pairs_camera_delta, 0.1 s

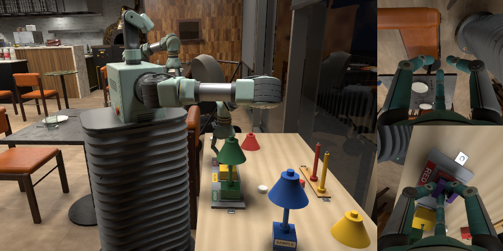R 154 131 1183, 2 94 34, 100 1 -10, 18, tips 0 -16 148, 15 9 147, -14 9 147. L -84 -255 1605, 3 95 32, 41 28 -87, 29, tips 0 23 146, 20 -11 146, -19 -11 146. Base. Camera 559, -3 -95 -32

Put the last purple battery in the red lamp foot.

R: position x=+0 y=+0 z=+0 grip=-15 thumb thumb_x=+0 thumb_y=+4 thumb_z=-3 index index_x=+0 index_y=-2 index_z=-2 middle middle_x=+0 middle_y=-3 middle_z=-2 | L: position x=+0 y=+0 z=+0 grip=-1 thumb thumb_x=+0 thumb_y=+0 thumb_z=+0 index index_x=+0 index_y=+0 index_z=+0 middle middle_x=+0 middle_y=+0 middle_z=+0 | base forward=+0 left=+0 turn_left=+0.0
